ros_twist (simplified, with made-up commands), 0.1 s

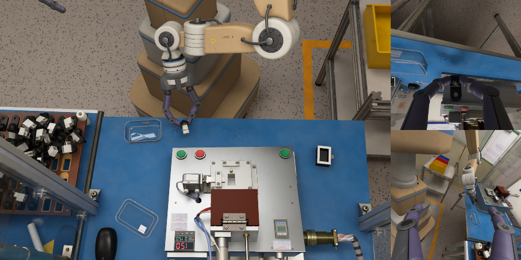R 325 -87 278, -32 85 -43, 78 49 40, 126, tips 0 -74 146, 0 74 147. L 388 288 53, 51 44 -74, -71 70 -7, 13, tips 0 14 145, 0 -16 146. Camera 691 625 1063, -27 -27 -92, -56 83 -8

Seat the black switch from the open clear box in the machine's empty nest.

right_twist: {linear: {x: 0.000, y: 0.000, z: 0.000}, angular: {x: 0.00, y: 0.00, z: 0.00}}
right_gripper: {position: 0.126}
right_thumb: {thumb_x: 0.000, thumb_y: 0.000, thumb_z: 0.000}
right_index: {index_x: 0.000, index_y: 0.000, index_z: 0.000}
left_twist: {linear: {x: 0.015, y: 0.047, z: 0.131}, angular: {x: -0.42, y: -0.48, z: 0.72}}
left_gripper: {position: 0.000}
left_thumb: {thumb_x: 0.000, thumb_y: 0.000, thumb_z: 0.000}
left_index: {index_x: 0.000, index_y: 0.013, index_z: -0.002}
